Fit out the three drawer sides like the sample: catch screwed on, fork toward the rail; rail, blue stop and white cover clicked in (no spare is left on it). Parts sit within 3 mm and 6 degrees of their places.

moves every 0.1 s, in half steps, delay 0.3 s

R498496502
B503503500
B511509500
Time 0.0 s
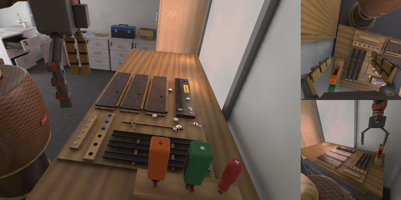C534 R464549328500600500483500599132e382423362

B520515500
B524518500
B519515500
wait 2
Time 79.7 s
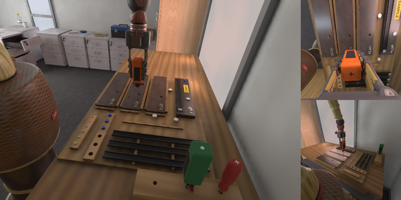C534 R494578414501600499599499489041e418437396

R495486497
R497484497500500500500
R497486497
hold
hold
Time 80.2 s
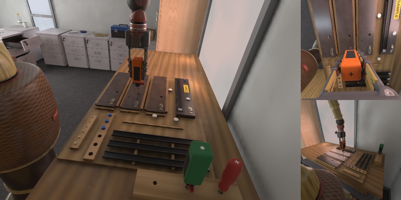C534 R494576414501600499599499488041e416436395

R498488498
R497476495
R485458482
R469448465
R447456441
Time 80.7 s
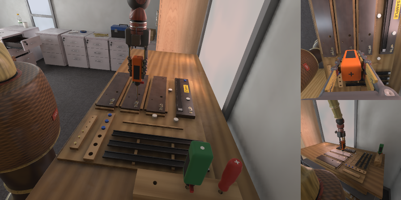C534 R494574414501600499599499488041e416435395

R433472424
R423490413
R423494413
R422496415
R424496416
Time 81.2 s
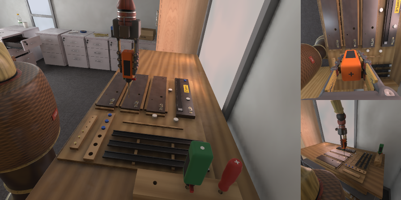C534 R481567399502600500599498488041e401428388

R423498413
R423498411
R423498413
R424500416
R427512421
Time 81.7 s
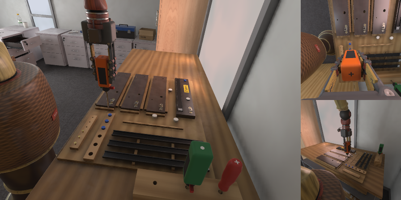C534 R462567378502600500599498488041e386423381

R436526429
R457540452
R480542477
R493528494
hold
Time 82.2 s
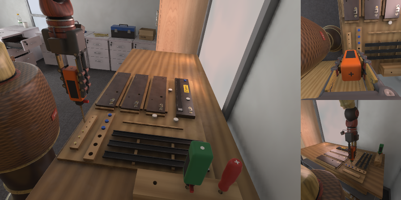C534 R446572360502600500599498488041e379423377

hold
R496494499
hold
hold
hold
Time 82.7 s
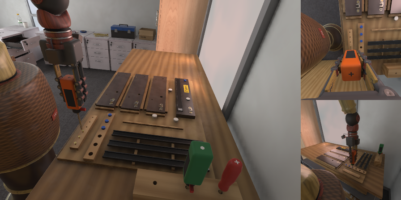C534 R445576360501600499599499488041e382424377

hold
R499498506
R500502508
R500504508
R499504504
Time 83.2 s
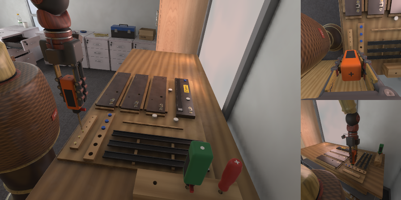C534 R445576360501600499599499488041e382424377

hold
R496500499
R498502500
R498504500
R498504500
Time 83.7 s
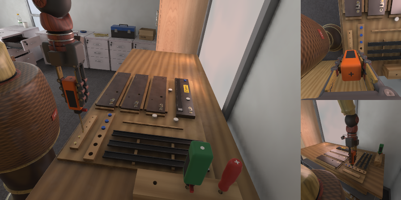C534 R446578361501600499599499488041e384424377

hold
hold
hold
hold
R496478499
